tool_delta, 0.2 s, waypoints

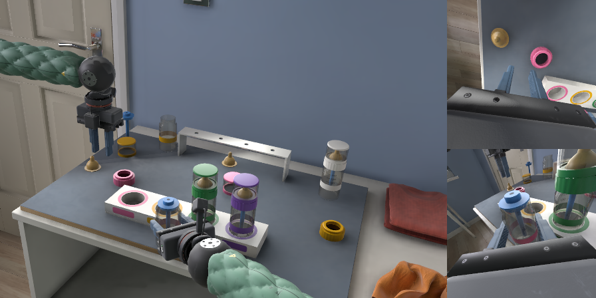R -84 601 808, -47 22 85, 88 0 48, 54. L -289 565 1066, 0 100 0, 93 0 -36, 32. Base. Camera 675, 3 45 89, 100 -6 0

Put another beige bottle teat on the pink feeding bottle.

R500500500500500500496 L539435521500501500500 B500500500
